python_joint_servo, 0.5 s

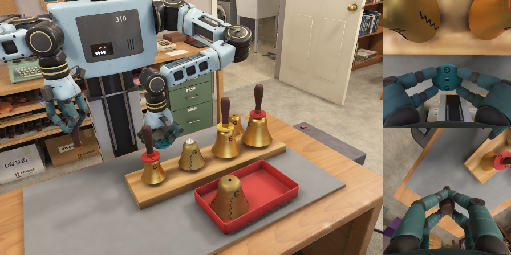R joints 90 64 -83 132 -85 96 -154, 355 -198 248, 0 0 -100, 73 69 0, 0, tips 20 -3 129, 19 6 130, -19 4 130, -19 -5 130. L joints 73 29 -99 118 -112 82 2, 331 46 84, 0 1 -100, 0 -100 -1, 29, tips 19 23 109, 19 -23 110, -19 -23 109, -19 23 109. Torso joints 707. Base. Camera 1104 -212 599, -79 37 -49, 46 88 -6
right.servo_j([1.571, 1.110, -1.443, 2.308, -1.485, 1.668, -2.695])
right.gripper.move(0.000)
right.move_thumb(0.020, -0.003, 0.129)
right.move_index(0.019, 0.006, 0.130)
right.move_middle(-0.019, 0.004, 0.130)
right.move_ring(-0.019, -0.005, 0.130)
left.servo_j([1.275, 0.511, -1.732, 2.064, -1.949, 1.438, 0.027])
left.gripper.move(0.029)
left.move_thumb(0.019, 0.023, 0.109)
left.move_index(0.019, -0.023, 0.110)
left.move_middle(-0.019, -0.023, 0.109)
left.move_ring(-0.019, 0.023, 0.109)
torso.move(0.707)
base.move(0.000, 0.000, 0.000)

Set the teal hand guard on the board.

right.servo_j([1.571, 1.107, -1.442, 2.306, -1.484, 1.669, -2.694])
right.move_thumb(0.019, 0.026, 0.107)
right.move_index(0.019, -0.036, 0.091)
right.move_middle(-0.019, -0.037, 0.091)
right.move_ring(-0.019, 0.037, 0.091)
left.servo_j([1.132, 0.416, -1.855, 1.980, -2.141, 1.341, 0.119])
left.gripper.move(0.014)
left.move_thumb(0.019, 0.017, 0.106)
left.move_index(0.019, -0.015, 0.105)
left.move_middle(-0.019, -0.015, 0.105)
left.move_ring(-0.019, 0.015, 0.105)
